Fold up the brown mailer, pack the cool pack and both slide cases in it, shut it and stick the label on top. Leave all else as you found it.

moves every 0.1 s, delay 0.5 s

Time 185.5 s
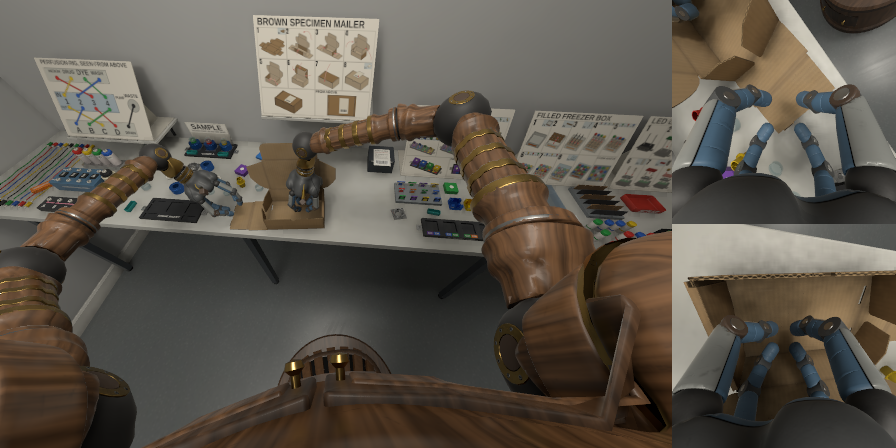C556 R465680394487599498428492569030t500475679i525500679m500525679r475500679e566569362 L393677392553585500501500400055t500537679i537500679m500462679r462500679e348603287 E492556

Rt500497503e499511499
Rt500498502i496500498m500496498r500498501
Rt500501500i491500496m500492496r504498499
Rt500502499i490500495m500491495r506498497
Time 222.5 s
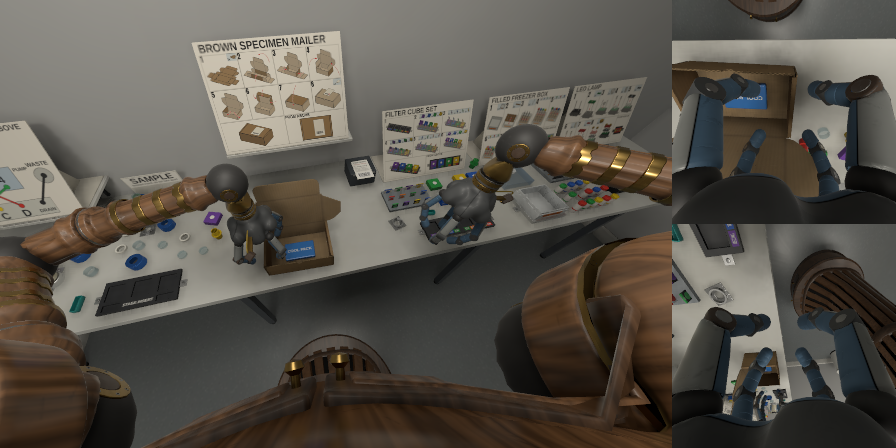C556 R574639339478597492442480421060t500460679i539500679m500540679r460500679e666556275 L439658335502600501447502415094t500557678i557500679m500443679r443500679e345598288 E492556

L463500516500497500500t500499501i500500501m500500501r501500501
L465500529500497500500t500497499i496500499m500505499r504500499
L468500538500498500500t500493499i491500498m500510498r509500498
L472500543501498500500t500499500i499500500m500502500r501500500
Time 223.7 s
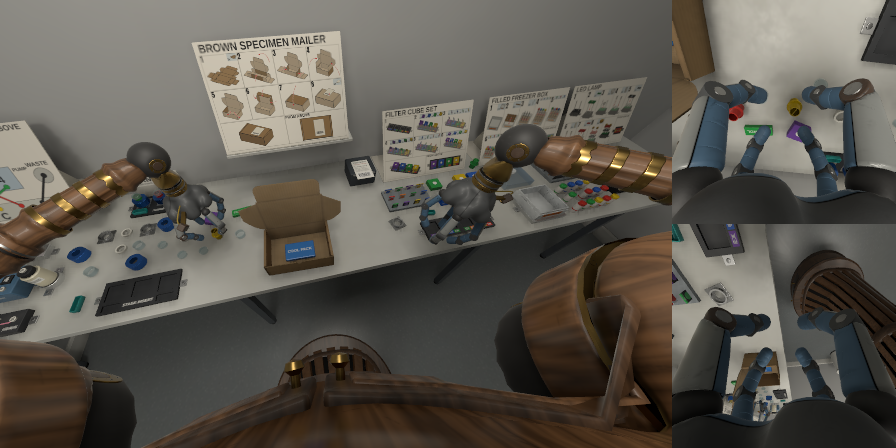C556 R574639339478597492442480421060t500460679i539500679m500540679r460500679e666556275 L390660358505600500456502410072t500547678i545500677m500455678r454500677e334591268 E492556

L516519529t500496499i495500499m500506499r506500499
L509509513t500502502i504500502m500495502r496500502
hold
L500499498501500500500t500502501
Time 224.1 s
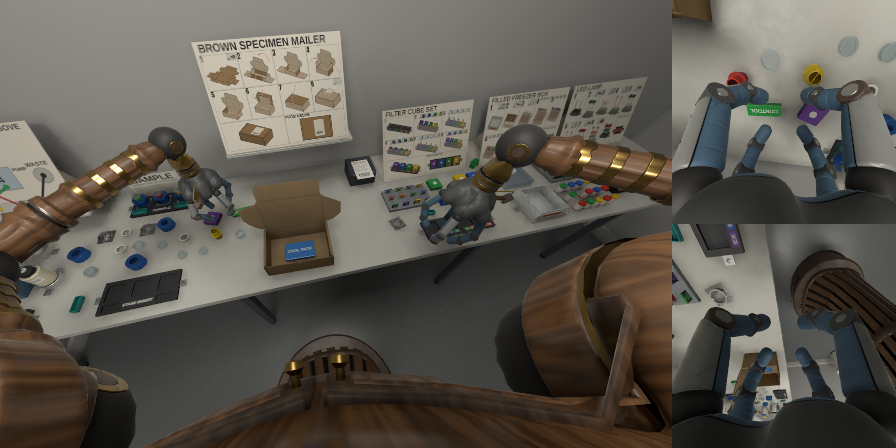C556 R574639339478597492442480421060t500460679i539500679m500540679r460500679e666556274 L391664380506600500459503409068t500545678i543500678m500457678r456500678e341592285 E492556

L500500498
L501507500t500498499i499500499m500503499r502500499
L501520503500501499500t500494498i493500498m500508497r508500497
L501526503t500499500i499500500m500502500r502500500
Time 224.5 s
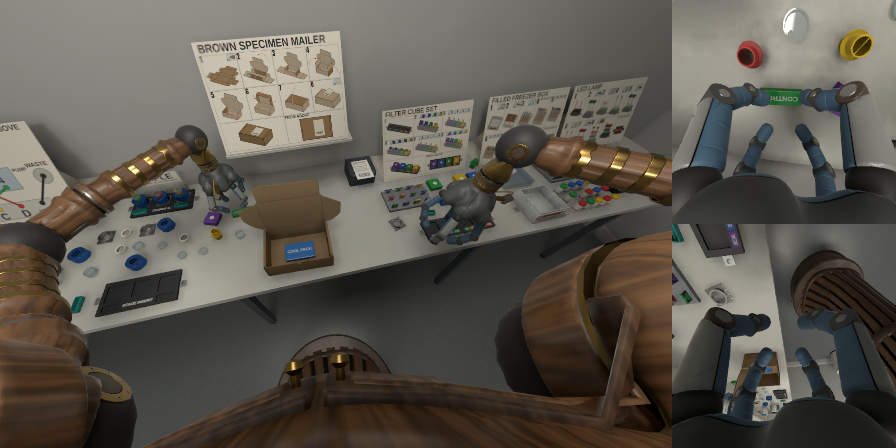C556 R574640338478597492442480421060t500460679i539500679m500540679r460500679e666556274 L396672393505600501460503408061t500542678i540500677m500461678r461500678e349595296 E492556

L501524501t500497499i495500499m500505499r506500499
L500518500501501500500t500501501i502500501m500496501r497500501e504507502
L500514499t500501501i502500501m500497501r497500501
L500510499t500498501i498500501m500502501r501500501
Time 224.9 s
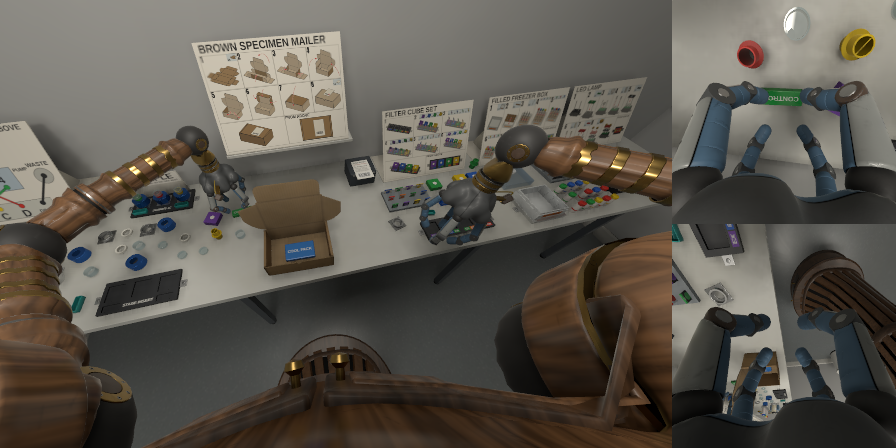C556 R574639339478597492442480421060t500460679i539500679m500540679r460500679e666556274 L396673393505600502460504408067t500544679i543500678m500457679r457500679e350596297 E492556

L500508500t500496501i497500501m500503501r503500501
L499504500t500496500i496500500m500504500
Lt500496498i495500498m500506498r505500498
Lt500492497i489500496m500512496r511500496
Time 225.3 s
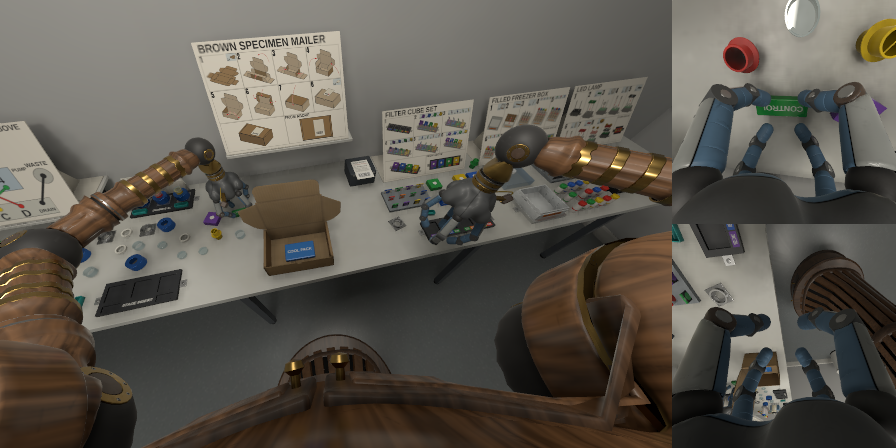C556 R574639338478597492442480421060t500460679i539500679m500540679r460500679e666556274 L397683394506600501459504409058t500540678i539500677m500462678r462500678e352601297 E492556

L500501499t500490496i486500494m500515494r515500494
hold
L499499499i490498496m502510496r510502496
L499494499i491497497r509504497
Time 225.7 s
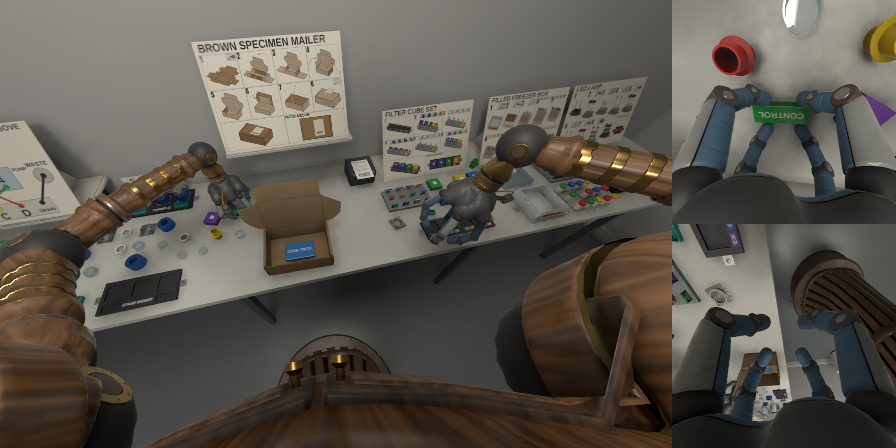C556 R574639338478597492442480421060t500460679i539500679m500540679r460500679e666556274 L397686395506600502458504409055t500538679i538500679m500463679r463500679e353602298 E492556

L500487499i492495497m504508497r507505497
L500477499m505508497r508506497
L499468499e496484503
L499471500e497484504
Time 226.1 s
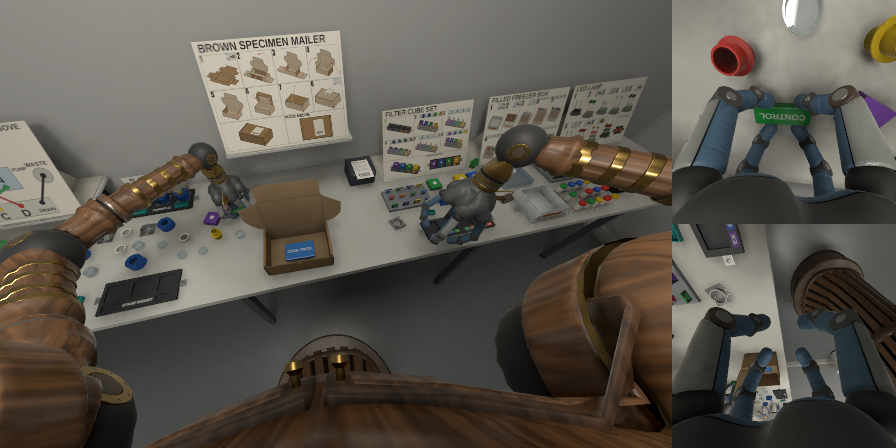C556 R574639338478597492442480421060t500460679i539500679m500540679r460500679e666556274 L397687394506600502458504409044t500533677i532502676m498469677r469498677e353602297 E492556

L500486499i492495497r508507497
L500497499
Li492494496m506508496r508508496
hold
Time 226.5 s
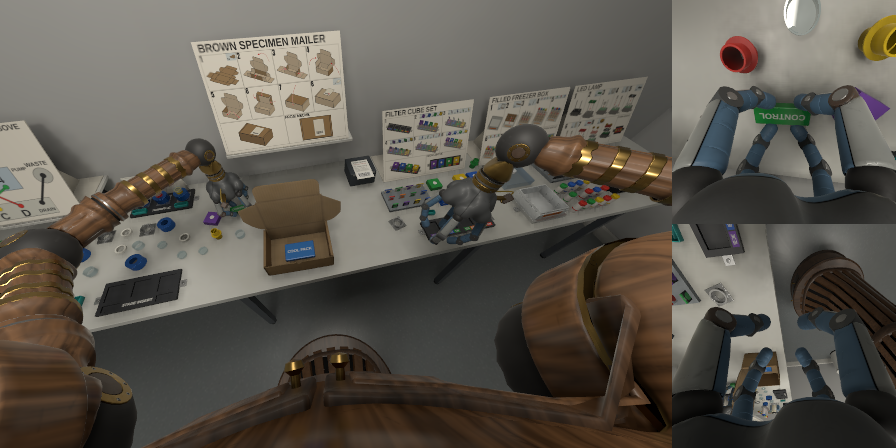C556 R574639338478597492442480421060t500460679i539500679m500540679r460500679e666556274 L397682394506600502458504409044t500533677i531502676m498470677r469497677e352600297 E492556

L495492490500496500500
L487478476500490500500t500493497i492493497m507507497r508509497
L483471463500485500500
L485475455500482499500e477497463
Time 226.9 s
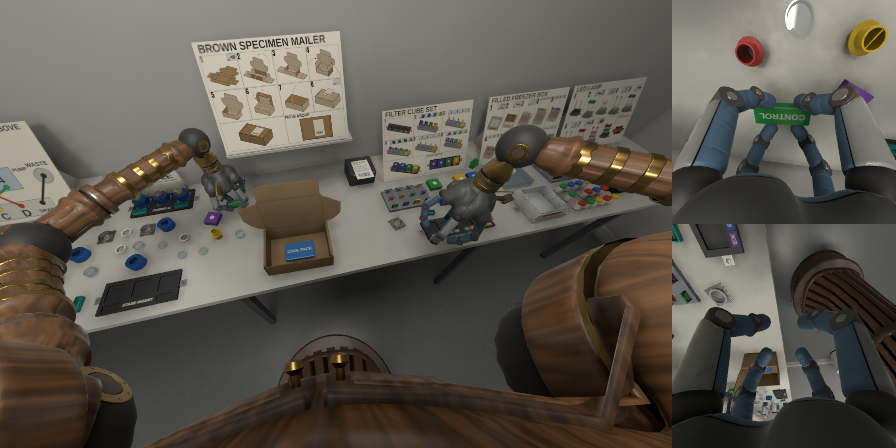C556 R574639338478597492442480421060t500460679i539500679m500540679r460500679e666556274 L397675395506600502458504409044t500533677i531502677m498470677r469498677e350596298 E492556

L490482451500482499500m508508496r508510496e479499461
L494486448499482500500e481502459
L499490447499481500500i491492496m509508496e485505460
L504494448499481500500e489509462
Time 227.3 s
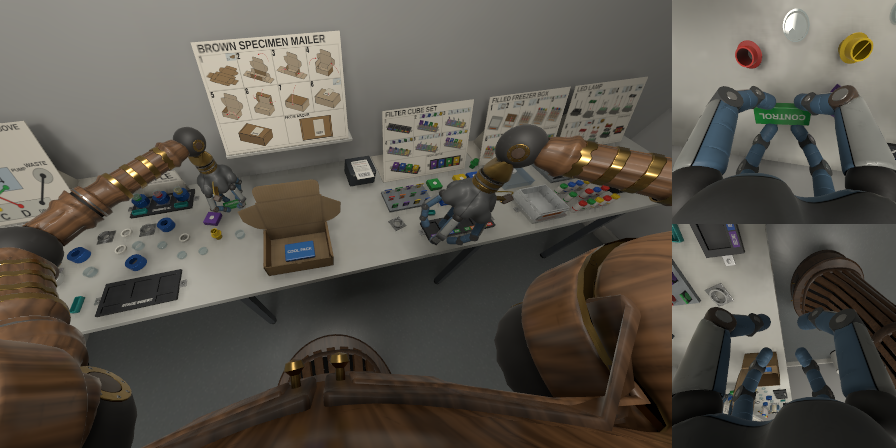C556 R574639338478597492442480421060t500460679i539500679m500540679r460500679e666556274 L394670390505600502465504407044t500533677i531502676m498470676r469498677e347595293 E492556

L511497448499483499500e493511465
L519500448499485499500e496512470
L526500451499485500500e499514477
L532500454499485500500i491491496m510507497r507509497e502515485
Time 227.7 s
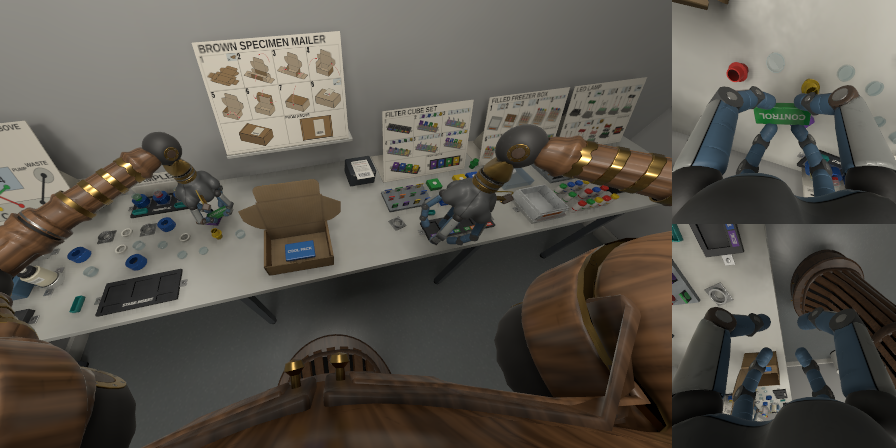C556 R574639339478597492442480421060t500460679i539500679m500540679r460500679e666556274 L390662370505600505491505401044t500533677i531502676m498470677r469499677e337595275 E492556

L535500463499485499500e505514496
L536500475499484499500
L540500489499485500500e508504529
L546500501499486500500e509493547
